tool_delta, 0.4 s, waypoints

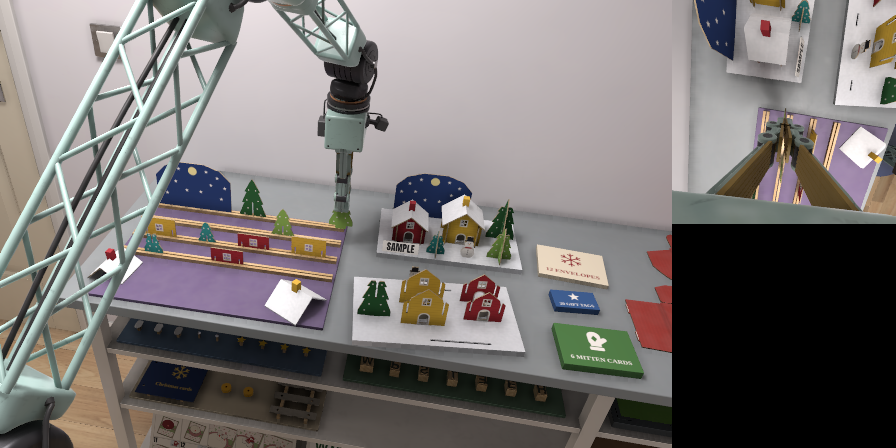R 54 733 1144, 1 100 1, -13 1 -99, 1. Camera 857, 3 57 82, 100 -5 0

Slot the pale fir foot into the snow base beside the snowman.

R580623506499499493499
